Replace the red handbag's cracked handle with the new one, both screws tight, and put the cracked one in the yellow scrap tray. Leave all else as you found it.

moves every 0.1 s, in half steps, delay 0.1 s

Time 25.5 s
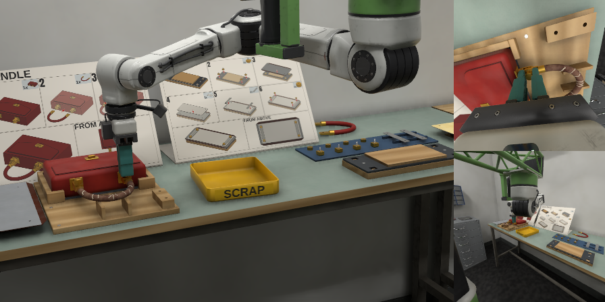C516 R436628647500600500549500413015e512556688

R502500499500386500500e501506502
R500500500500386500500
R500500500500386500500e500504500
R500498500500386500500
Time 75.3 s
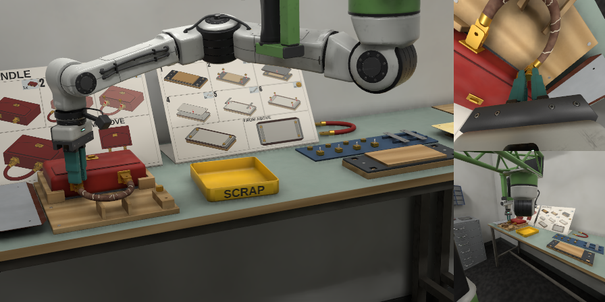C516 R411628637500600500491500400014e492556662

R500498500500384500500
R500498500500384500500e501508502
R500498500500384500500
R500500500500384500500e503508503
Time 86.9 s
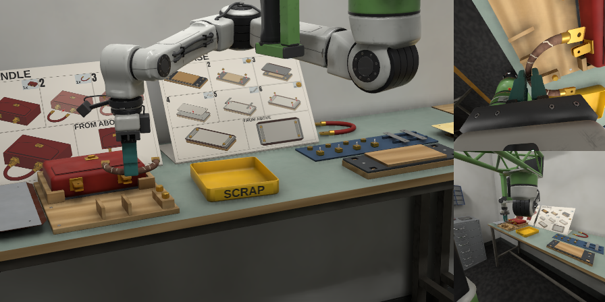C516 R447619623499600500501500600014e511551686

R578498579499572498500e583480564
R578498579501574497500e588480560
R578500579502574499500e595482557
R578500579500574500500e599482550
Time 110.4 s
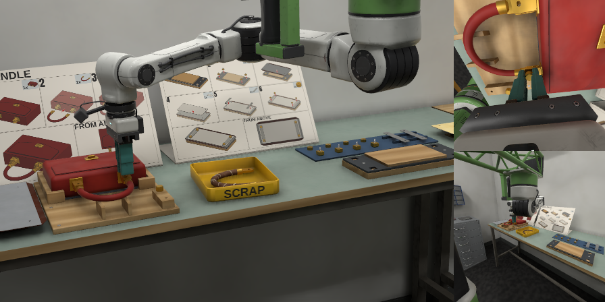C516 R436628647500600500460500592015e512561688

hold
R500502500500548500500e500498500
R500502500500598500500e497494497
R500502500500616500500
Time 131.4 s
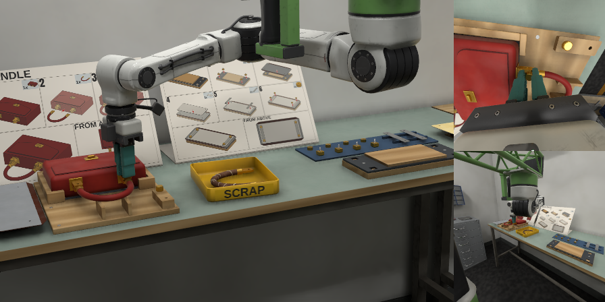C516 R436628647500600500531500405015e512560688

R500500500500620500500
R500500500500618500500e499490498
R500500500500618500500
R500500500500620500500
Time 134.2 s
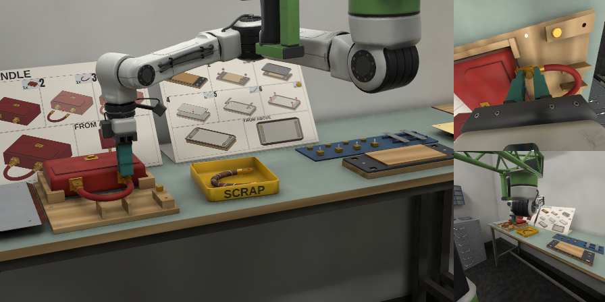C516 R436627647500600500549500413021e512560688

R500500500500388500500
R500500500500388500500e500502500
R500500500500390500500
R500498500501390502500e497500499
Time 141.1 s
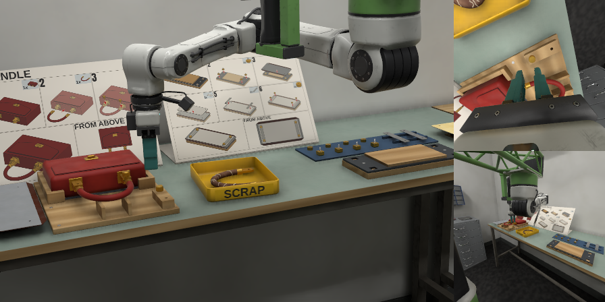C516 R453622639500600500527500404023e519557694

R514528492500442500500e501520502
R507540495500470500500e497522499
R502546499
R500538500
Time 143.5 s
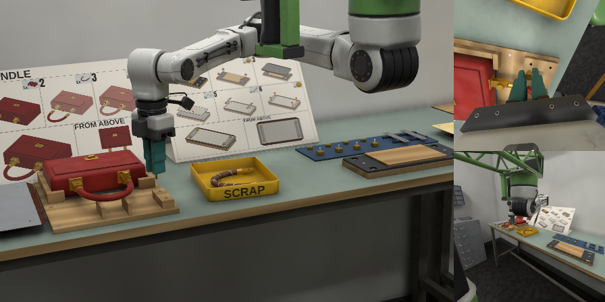C516 R452622637500600500576500435015e518558693

R442486501502402499500e462500470
R440496500500394500500e462506468
R440500500500392500500e461510466
R438502501501392502500e463510465
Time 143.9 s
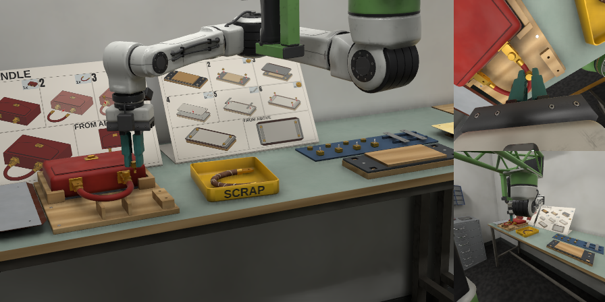C516 R440620637501600500600499505015e510559686

R437502499499392503500e465508464
R439502498498392501500e463512461
R440500500501392502500e465510460
R440500500501392502500e463508454
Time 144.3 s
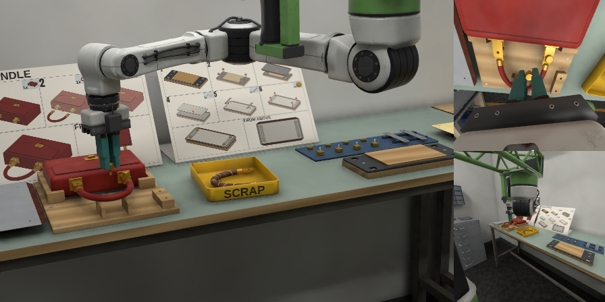C516 R425620637501600500558500582015e502561678

R441500502501394502500e467506455
R444500500501404502500e467502453
R452498499501416502500
R463502499501432502500
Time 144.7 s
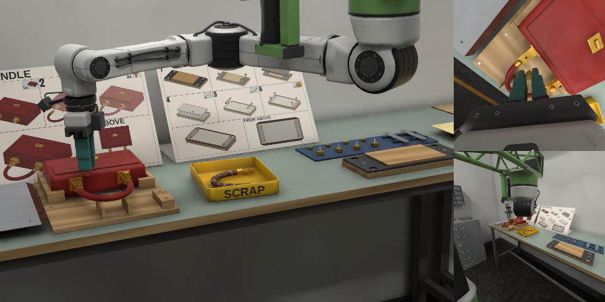C516 R414620637500600500500500600015e495562667

R475502501500454500500
R487500501500476500500
R496498500501490502500
hold
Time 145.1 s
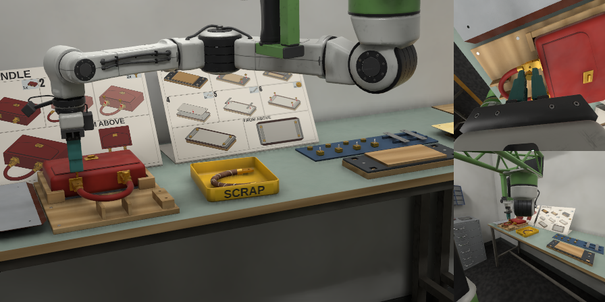C516 R411621637500600500477500597015e493563664

R500500500500500500500
R500500500
hold
R500500500
R500506500
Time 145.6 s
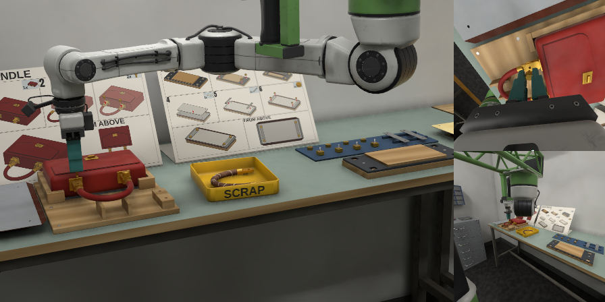C516 R411621637500600500477500597015e493563664

R498512501
R498516501
R500518500
R500518500
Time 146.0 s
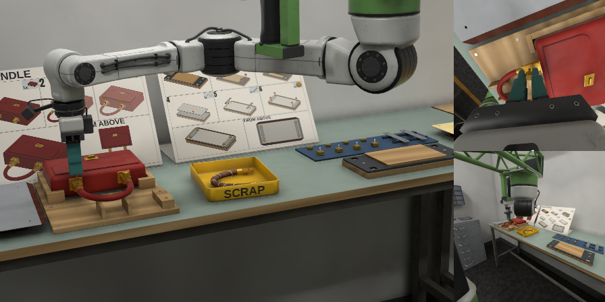C516 R410624637500600500477500597015e492565663

R500516500
R500516500
R502512499
hold
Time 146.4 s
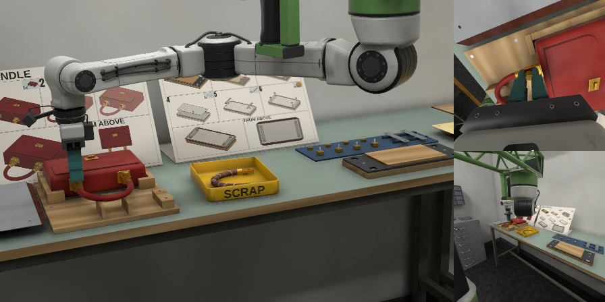C516 R410627637500600500477500597015e492567663

hold
R500500500500548500500e500492500
R500500500500596500500
R500500500500616500500
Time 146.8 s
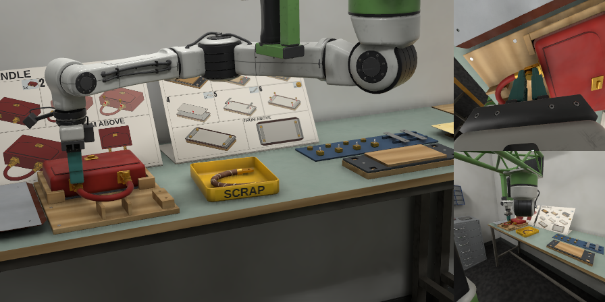C516 R410627637500600500501500600015e492566663

R500500500500616500500e500502500
R500500500500616500500
R500500500500616500500e497494499
R500500500500618500500
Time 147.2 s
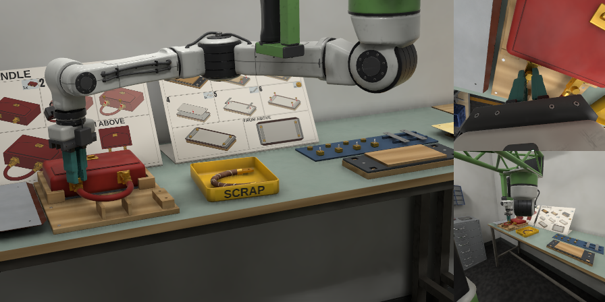C516 R410628637500600500577500564015e492566663

R500500500500618500500
R500500500500616500500e497496499
R500500500500616500500
R500500500500616500500
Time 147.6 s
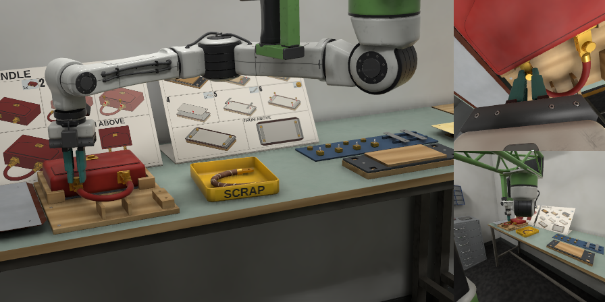C516 R410628637500600500598500482015e493566663

R500500500500616500500e500502500
R500500500500618500500
R500500500500618500500e500496500
R500500500500616500500
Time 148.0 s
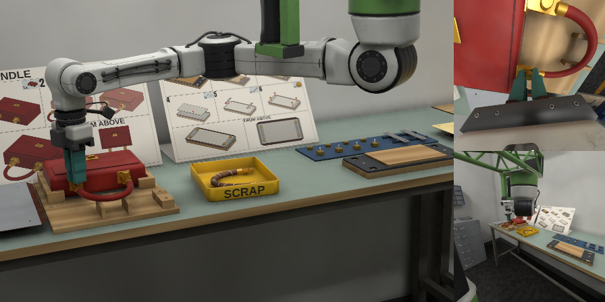C516 R410628637500600500550500413015e493566663

R500500500500616500500e500496500
R500500500500618500500
R500500500500618500500
R500500500500616500500e503500501
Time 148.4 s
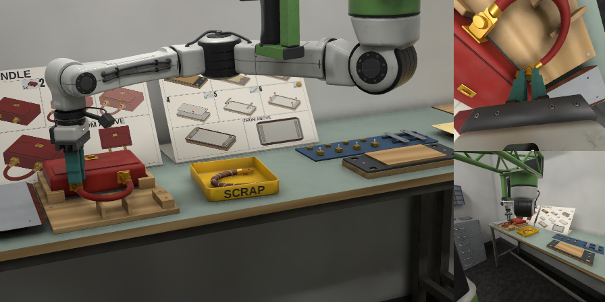C516 R410628637500600500466500406015e492566663

R500500500500616500500
R500500500500616500500e503496501
R500500500500616500500
R500500500500618500500e500496500
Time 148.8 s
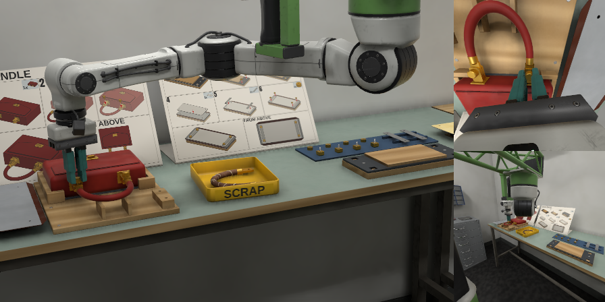C516 R410628637500600500406500465015e492566663

R500500500500618500500
R500500500500616500500
R499500498500608500510e500498500
R500500500500568500506
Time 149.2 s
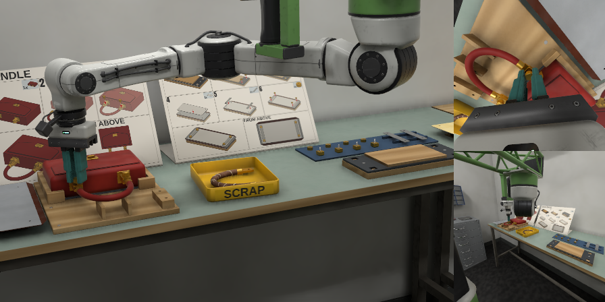C516 R410628637500600500413500549015e492565663

R500500500500526500500
hold
R500498500500492500500
R500496500500452500500
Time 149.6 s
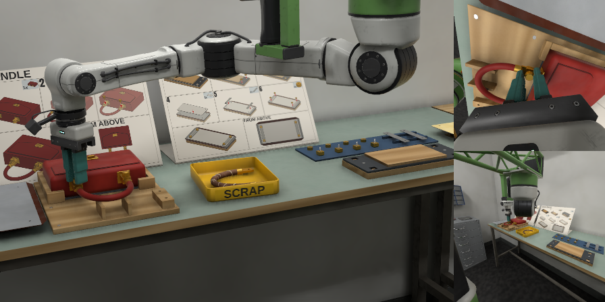C516 R410628637500600500424500566020e492565663

R500492500500410500500
R500494500500390500500e501494502
R500498500500386500500
R500500500500386500500
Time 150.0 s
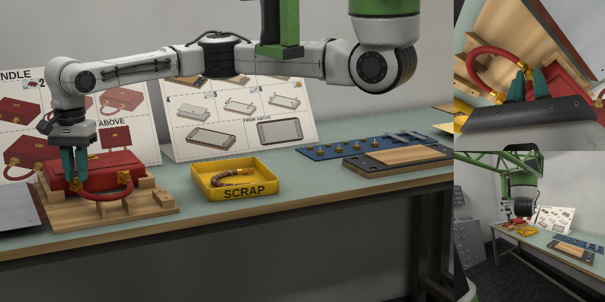C516 R410627637500600500400500506021e492565663

R501500497500386500500e501500502
R500498500500386500500
R500498500500386500500
R500500500500386500500e501498502
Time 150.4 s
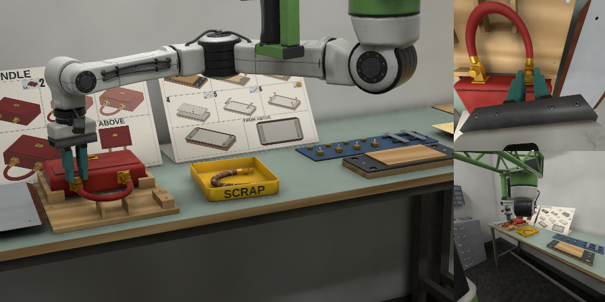C516 R410627637500600500430500429021e492566663

R500500500500386500500
R500498500500386500500
R502500499500386500500e498498501
R502498499500386500500
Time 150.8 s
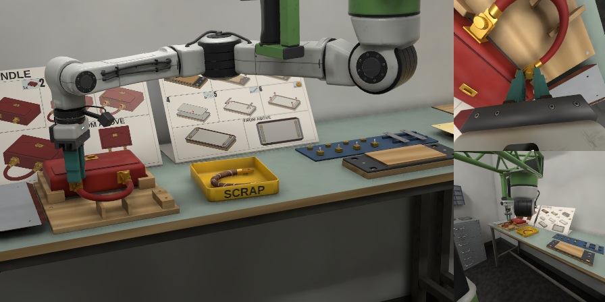C516 R410627637500600500507500400021e493566664

R500498500500388500500
R500502500500388500500e500500500
R500500500500386500500
R500498500500386500500
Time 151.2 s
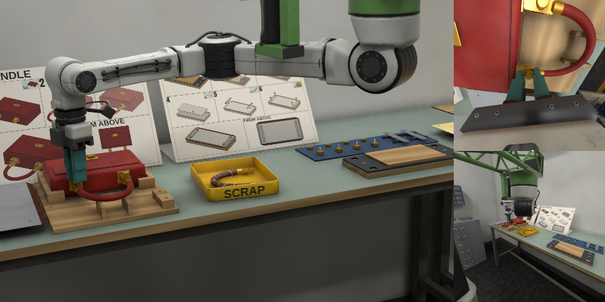C516 R410627637500600500585500448021e493566664

R500500500500386500500e500496500
R500498500500386500500
R500498500500386500500
R500500500500386500500e500500500
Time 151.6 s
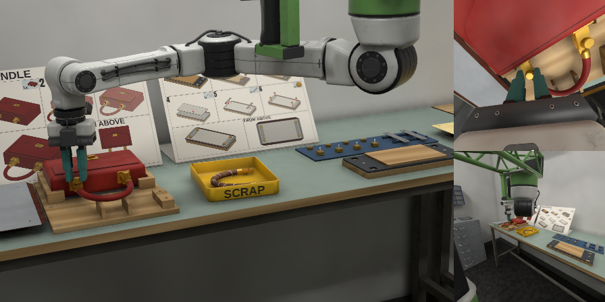C516 R410627637500600500598500519021e492566663

R500498500501386502500
R500498500501386502500
R502502499500386500500e501498502
R502504499500386500500
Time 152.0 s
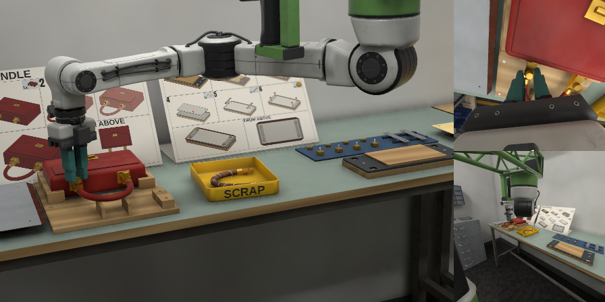C516 R410627637500600500550500586021e493566663

R500504500500394500500
R500504500500434500500
R499500498500476500500
R500498500
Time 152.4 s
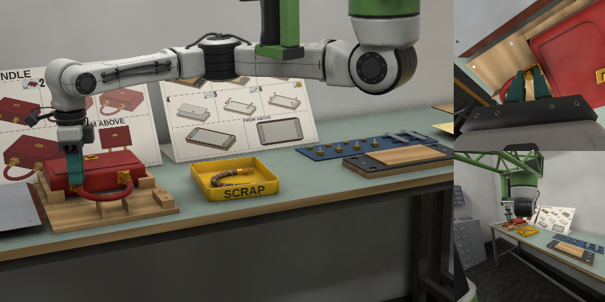C516 R410628637500600500491500600021e492567663

hold
R500498500500500500480
hold
hold
hold
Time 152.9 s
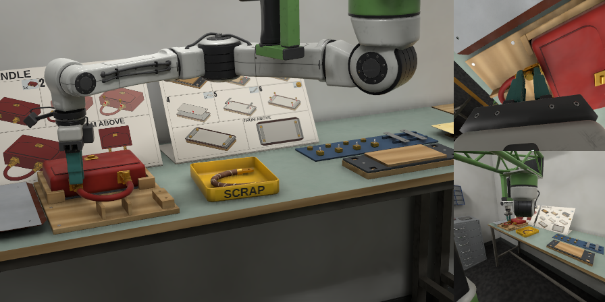C516 R410628637500600500491500600019e492567663

hold
hold
R502500499500508500500
R502500499500548500500e503494503
